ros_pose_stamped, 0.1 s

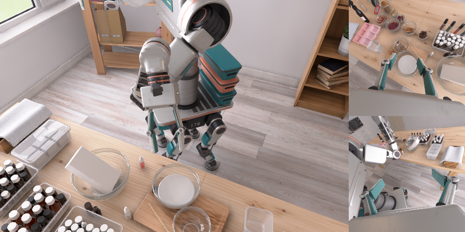R 408 -107 384, 8 85 -52, 98 -15 -9, 144. L 361 678 257, 9 61 -79, 86 -45 -25, 69. Camera 512 1156 862, -24 -68 -69, -94 35 -1
right_pose: {position: {x: 0.4079, y: -0.1070, z: 0.3842}, orientation: {x: -0.676, y: -0.551, z: -0.345, w: 0.348}}
right_gripper: {position: 0.1439}
left_pose: {position: {x: 0.3614, y: 0.6781, z: 0.2575}, orientation: {x: -0.828, y: -0.455, z: -0.199, w: 0.259}}
left_gripper: {position: 0.0686}

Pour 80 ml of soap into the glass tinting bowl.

right_pose: {position: {x: 0.4085, y: -0.1071, z: 0.3838}, orientation: {x: -0.676, y: -0.551, z: -0.345, w: 0.348}}
right_gripper: {position: 0.1440}
left_pose: {position: {x: 0.3899, y: 0.6531, z: 0.2048}, orientation: {x: -0.831, y: -0.452, z: -0.185, w: 0.267}}
left_gripper: {position: 0.0562}
